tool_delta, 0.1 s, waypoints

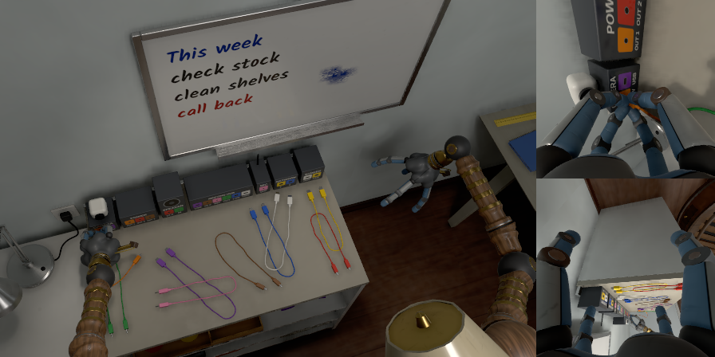R 530 1660 869, -50 87 -6, -52 -35 -77, 195, tips 0 -110 179, 109 0 179, 0 109 179, -109 0 179. L -507 1698 682, -27 62 74, 81 56 -18, 3, tips 0 17 177, 8 4 172, -3 -6 172, -17 -3 177. Base. Camera 1755, 4 88 47, 100 -4 0

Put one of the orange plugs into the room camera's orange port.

R501500500501500501500t500500500m500500500r500500500 L500500501500500500497t500485491i488496491m503512491r523510485 B500499500
